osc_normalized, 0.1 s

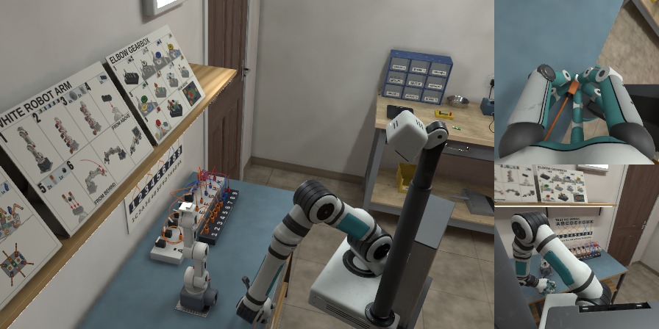R 331 227 26, 20 -66 -73, -98 -5 -22, 20, tips 0 -19 144, 16 -5 143, 9 13 143, -9 17 144, -18 -9 144. Base. Camera -153 1164 1289, 44 -72 -53, -84 -55 5

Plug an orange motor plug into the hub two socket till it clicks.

[-0.002, 0.002, 0.061, 0.000, 0.000, 0.000, 0.77, 0.000, 0.000, 0.000, 0.000, 0.000, 0.000, 0.000, 0.000, 0.000, 0.000, 0.000, 0.000, 0.000, 0.000, 0.000, 0.000, 0.000, 0.000]
